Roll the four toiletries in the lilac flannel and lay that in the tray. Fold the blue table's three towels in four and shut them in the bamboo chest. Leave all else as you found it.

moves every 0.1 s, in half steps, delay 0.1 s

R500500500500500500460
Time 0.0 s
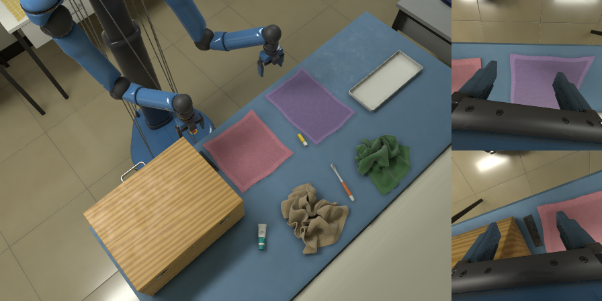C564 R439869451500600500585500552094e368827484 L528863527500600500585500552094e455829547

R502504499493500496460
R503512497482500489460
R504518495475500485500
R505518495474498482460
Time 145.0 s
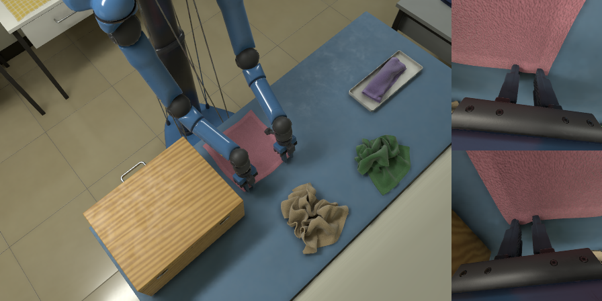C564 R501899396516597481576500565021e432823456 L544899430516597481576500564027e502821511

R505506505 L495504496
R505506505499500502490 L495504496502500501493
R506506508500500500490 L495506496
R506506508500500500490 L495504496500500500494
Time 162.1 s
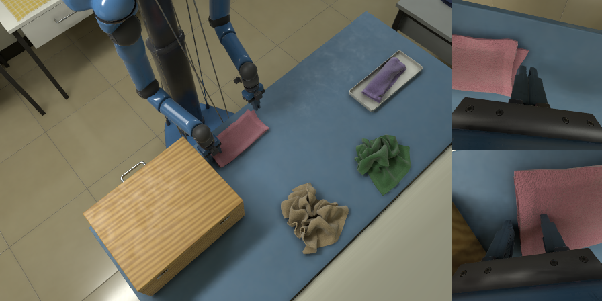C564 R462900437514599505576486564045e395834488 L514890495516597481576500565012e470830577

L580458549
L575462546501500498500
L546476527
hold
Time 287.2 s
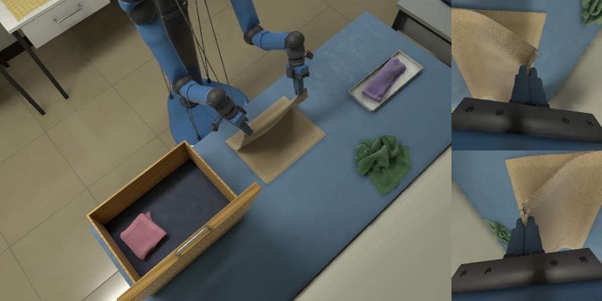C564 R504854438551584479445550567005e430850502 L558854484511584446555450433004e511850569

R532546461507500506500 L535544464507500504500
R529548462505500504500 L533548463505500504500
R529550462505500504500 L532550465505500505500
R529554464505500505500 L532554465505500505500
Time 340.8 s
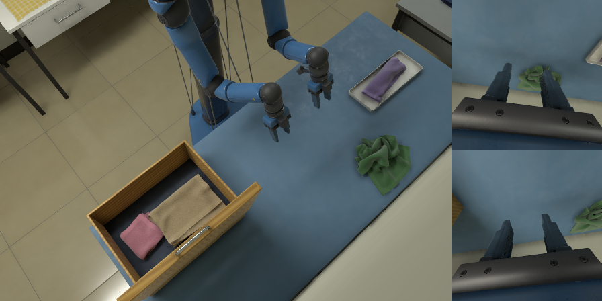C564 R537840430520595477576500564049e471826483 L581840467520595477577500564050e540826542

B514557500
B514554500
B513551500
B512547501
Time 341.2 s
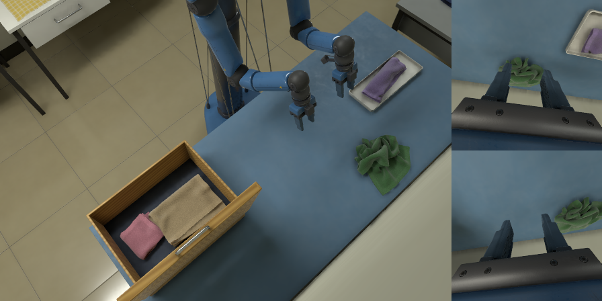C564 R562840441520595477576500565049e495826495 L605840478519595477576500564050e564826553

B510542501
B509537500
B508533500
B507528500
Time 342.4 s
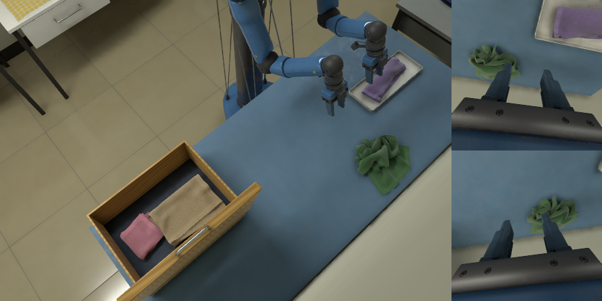C564 R590840455520595477576500565049e524826509 L634840493520595477576500565050e593826567

hold
hold
hold
hold
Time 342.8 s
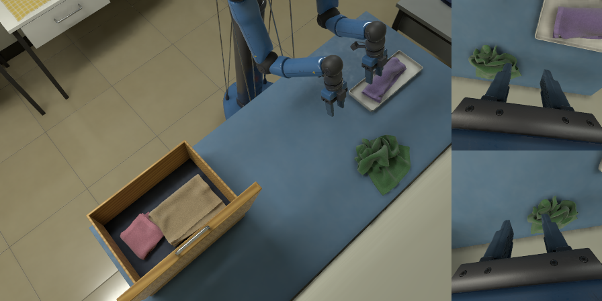C564 R590840455520595477576500565049e524826509 L634840493520595477576500565050e593826567

hold
hold
R500506500e500506500 L500506500e500506500
R500520500e500520500 L502520501e500520500
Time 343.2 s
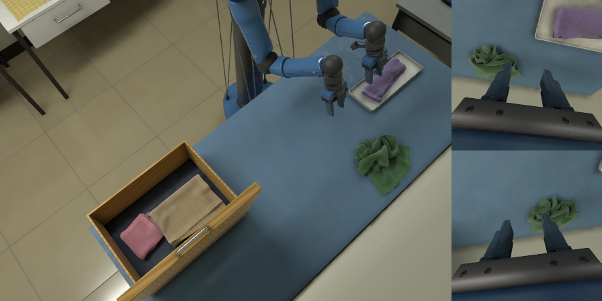C564 R590840455520595477576500565049e524826509 L634840493520595477576500565050e593826567

R500534500e500534500 L500534500e500534500
R500544500e498542501 L500546500e499542502
R500550500e497544503 L500550500e498544506
R500550500e497542503 L499548502e499544504
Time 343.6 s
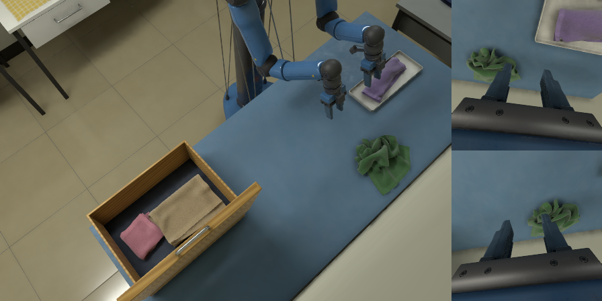C564 R590847455520595477576500565049e523833509 L634847492520595477576500565050e593833568

R499542502e499542502 L499542502e499542502
R499536502e500540500 L500538500e501540498
R500538500e500540500 L500538500e501540498
R500540500e500540500 L500540500e500540500
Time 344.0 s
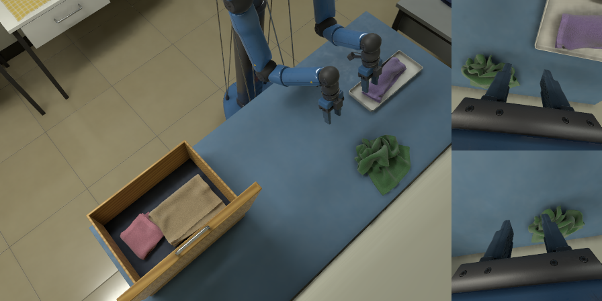C564 R590857455520595477576500565049e523842510 L634857493520595477576500565050e593842568

R500540500e500540500 L500540500e500540500
R500538500e500540500 L498538499e501540498
R500532500e503538497 L498532499e501540496
R500520500e505532495 L500520500e504532495
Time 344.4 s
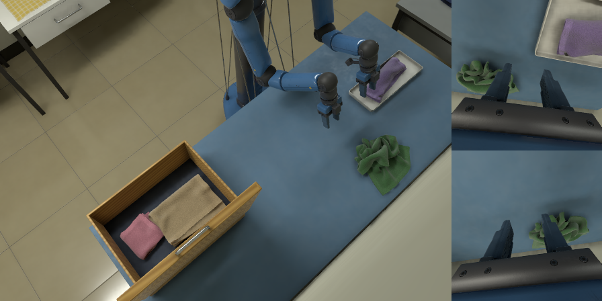C564 R590866455520595477576500565049e523851510 L634866493520595477576500565050e593851568

hold
hold
hold
hold
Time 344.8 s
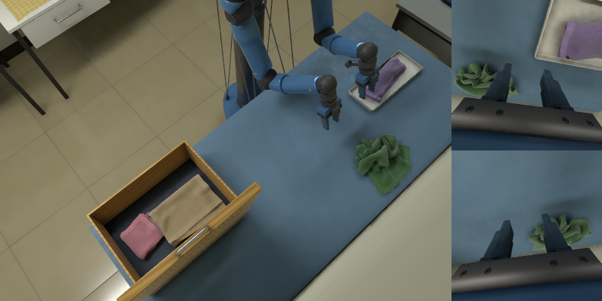C564 R590868455520595477576500565049e524855509 L634868492520595477576500565050e593855567

hold
R487502494500488500500 L492520469497506497500
R474504491499476498500 L485538436495512496497
R468504487499472498500 L482544422493514496500
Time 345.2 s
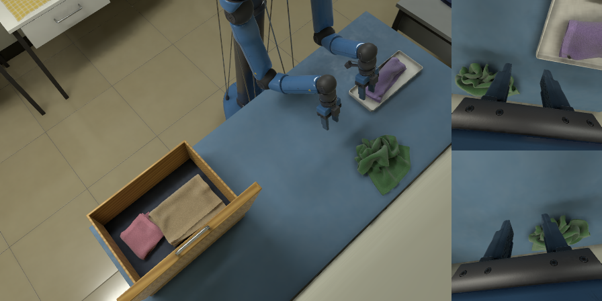C564 R589868455521595477574500567049e523855509 L634870490520595475577500563050e593855567

R468504487499472498500 L483542420493516496500
R470502488498472499500 L482544422493516496500
R470504490498474499497 L483544425491514495500
R470502488499474498500 L483544425491514493500
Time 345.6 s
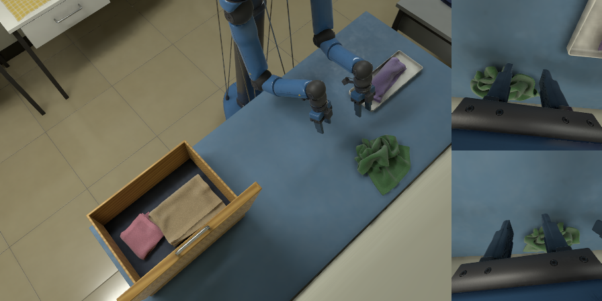C564 R582869452527594481558500582049e517857509 L630880473520593469584500554047e592853561

R472502488499474498500 L484540429493514494500
R483502493498484499500 L488524455495510496500
L496508484496504499497
hold
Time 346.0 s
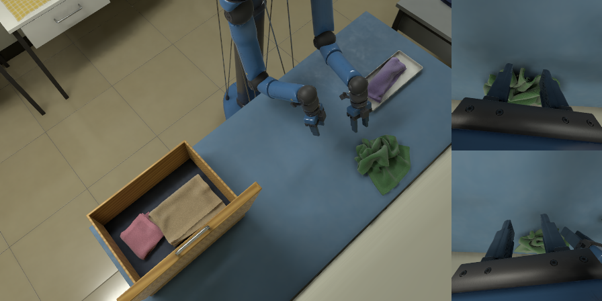C564 R577870450531594485543500590046e514858509 L626888459520591463589499547047e591850556

hold
hold
R498500499
hold
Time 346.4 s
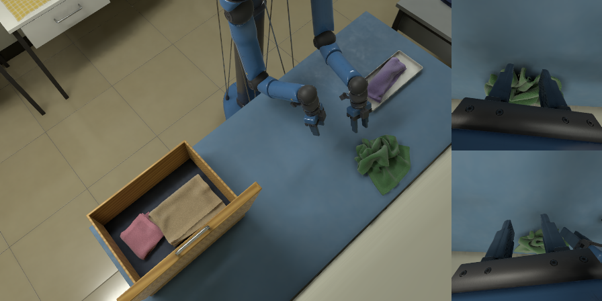C564 R577870450531594485543500590046e514858509 L626888459520591462589500546044e591850556

hold
hold
L506504487493494496494
L514512473484486491487
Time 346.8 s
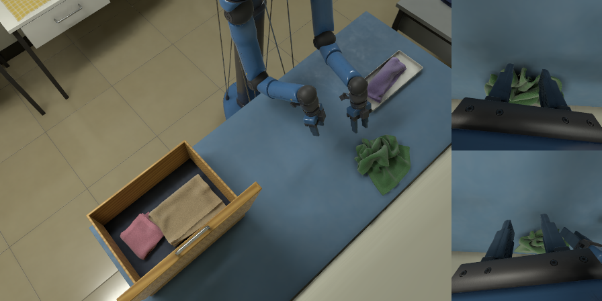C564 R577870450531594485543500590046e514858509 L626888459520591462589500546044e591850556

L515516467480484488500
L517516467480486488486
L516524471488490492500
L517532478
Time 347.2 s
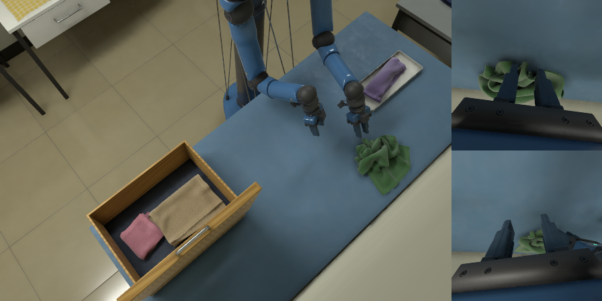C564 R577870450531594485543500590046e514858509 L630891452531583454583500555030e590850556

L513530483
L510520488
L504510495
hold
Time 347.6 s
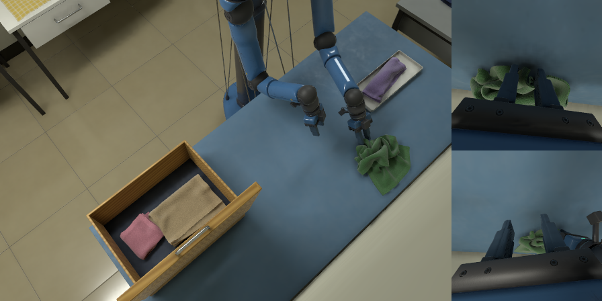C564 R577870450531594485543500590046e514858509 L632898448532582453582500557030e591848553

hold
L499498502500500500485
hold
hold
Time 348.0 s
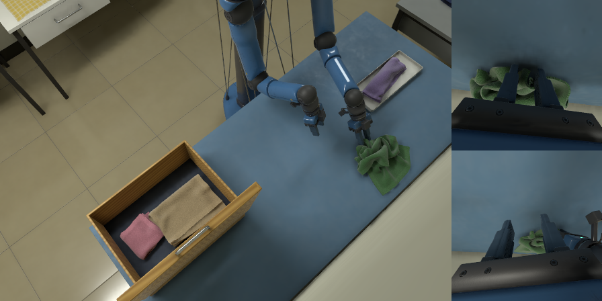C564 R577870450531594485543500590046e514858509 L632898448532582453582500557030e591848553

hold
L500500500
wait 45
L500500500500500500493
L500500500500500500493
L500498500500500500493
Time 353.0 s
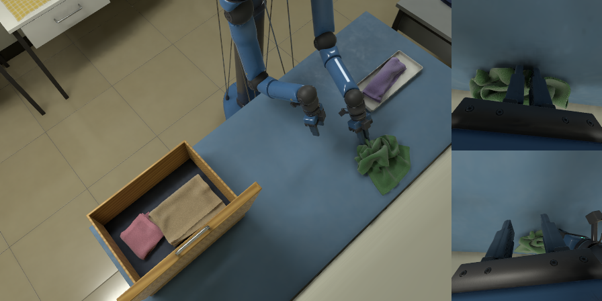C564 R577870450531594485543500590046e514858509 L633898448532582453582500557015e591848553

hold
L500498500500500500495
hold
hold
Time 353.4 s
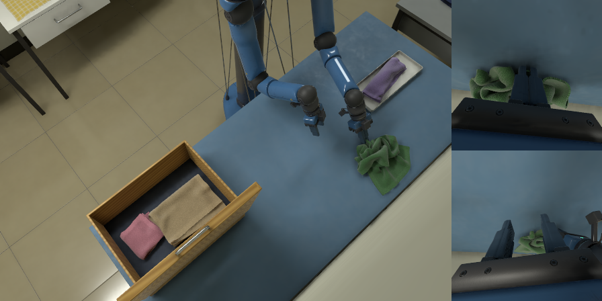C564 R577870450531594485543500590046e514858509 L633898448532582453582500557005e591848553

hold
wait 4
L494480515500490500500
L488460530500480500500
L486458536497476503500
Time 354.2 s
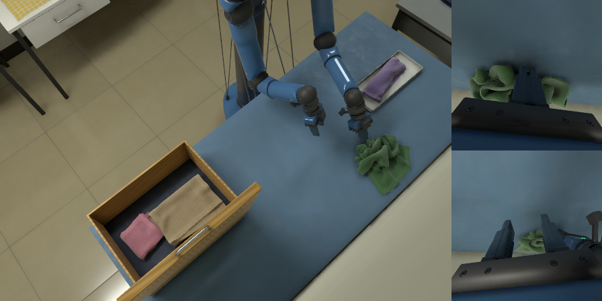C564 R577870450531594485543500590046e514858509 L632896449534582454581500559003e591849553

L487464532493474509500
L491472531493472510500
L494478529492472512500
L492480529492472512500
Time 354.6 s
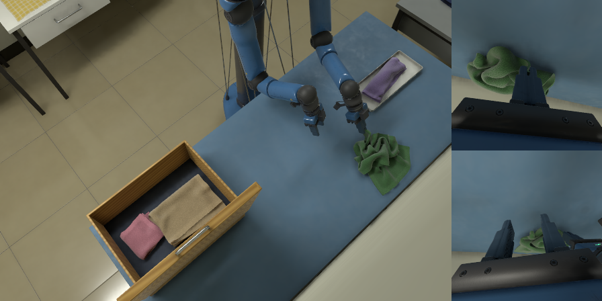C564 R577870450531594485543500590046e514858509 L630888457538582458568506573003e588852558

L493478527493472510500
L493478527493472510500
L492478529493472510500
L492478529493472510500
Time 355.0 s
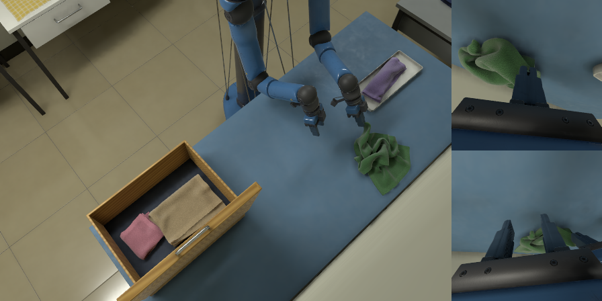C564 R577870450531594485543500590046e514858509 L628883463539583461550516585003e587853561

L494478528492472512500
L494480529492472512500
L494482529492474512500
L491486531492474514500
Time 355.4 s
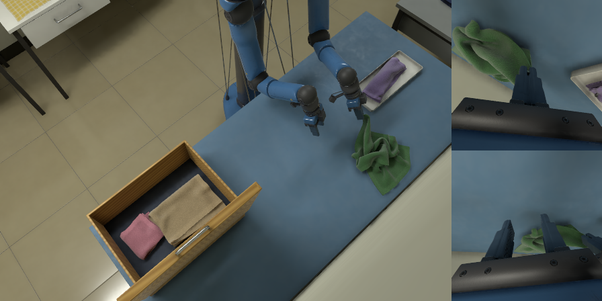C564 R577870450531594485543500590046e514858509 L627879469540585465529525592003e586854564

L491488531491476516500
L491490533491476518500
L493492533490476520500
L493494533493476519500
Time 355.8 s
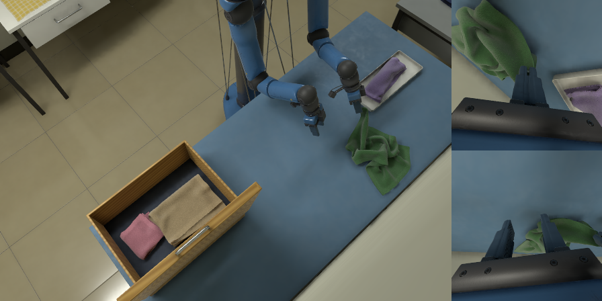C564 R577870450531594485543500590046e514858509 L625876476535587466508533594003e586856568

L493494533493476519500
L491492533490476520500
L493492533490476520500
L493492533491476518500
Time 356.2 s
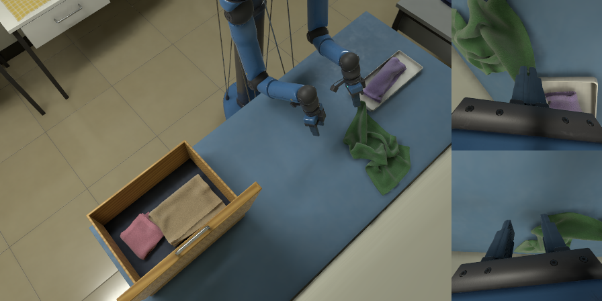C564 R577870450531594485543500590046e514858509 L623875483528590466486539591003e586857572

L491492531491476518500
L491492533491476518500
L492492529491478518500
L495494517495486511500
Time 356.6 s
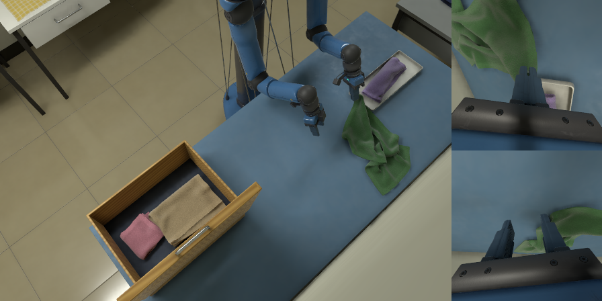C564 R577870450531594485543500590046e514858509 L621873491522591464464542583003e586859577

L500498506
hold
L500500500
hold
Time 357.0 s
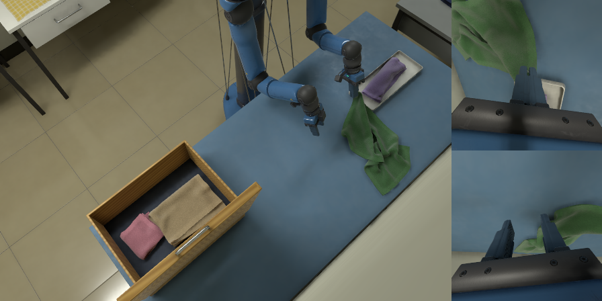C564 R577870450531594485543500590046e514858509 L621872493520591463457542580003e585859579

hold
R504500501500498500503
R521504500499486502500
R540510497498474506506
R549514497496470507500
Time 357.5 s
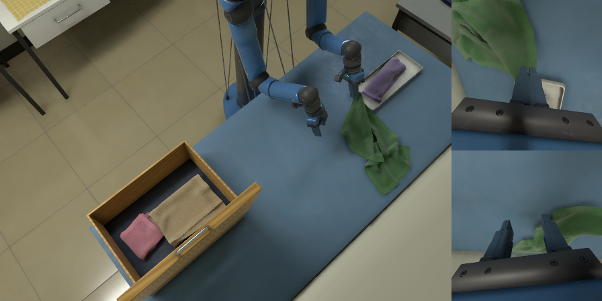C564 R580871450531594487537501593052e515857508 L621872493520591463457542580003e585859579

R549514497496470507503
R549512497496468507500
R549512497496468507500
R546512498496470505500
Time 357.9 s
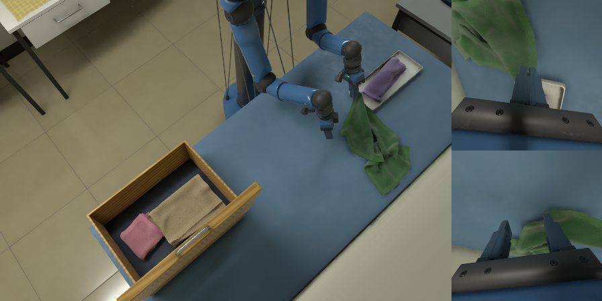C564 R591874449528596491513505599055e522854504 L621872493520591463457542580003e585859579

R546512498496470505505
R549512497496468505500
R545512496496472505500
R527506499499482504500
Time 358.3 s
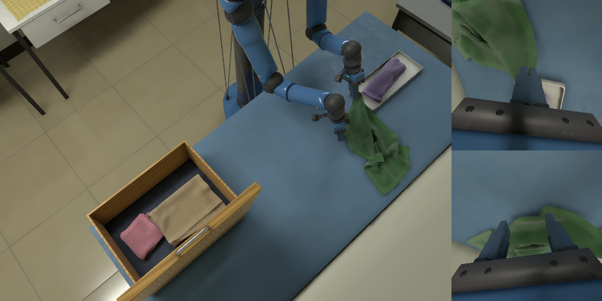C564 R601877448525597495489508599060e530850500 L621872493520591463457542580003e585859579

R508500500
hold
hold
hold
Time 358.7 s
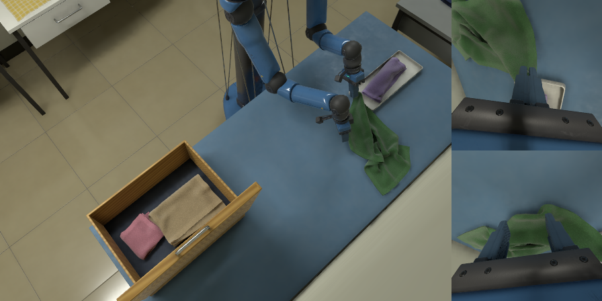C564 R604877448524597496484508598060e532848498 L621872493520591463457542580003e585859579

R477496500501510496504 L501466490492496498500
R456490500502520492507 L503432482487494494500
R446488502505522489500 L501418480486492492500
R446488502505522489510 L502420478486492492500
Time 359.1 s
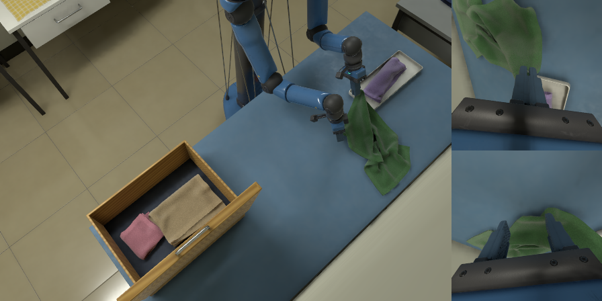C564 R598876448527596495494507600060e528850500 L621863490523588458456548576003e586859577

R452490501505522491500 L504420478484494491500
R460490501505520491500 L506420479484494491500
R468492502504514493500 L506422479483494493500
R475496499504508495500 L504424478484494491500
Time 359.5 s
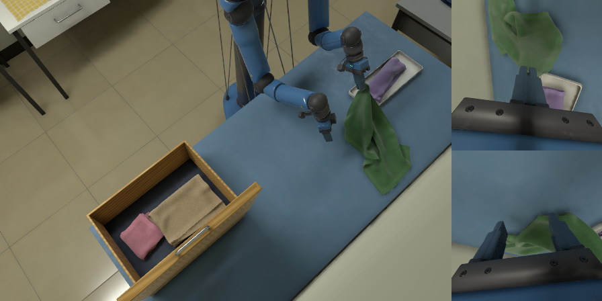C564 R588874448534594494510503599070e520855504 L622845486530581449456559567003e588856569

R481496501502506494500 L503424476484496491500
R485496502501506496500 L504422476484496491500
R487496501501504496500 L504422478482496491500
R489496501501504496500 L504424478482496491500
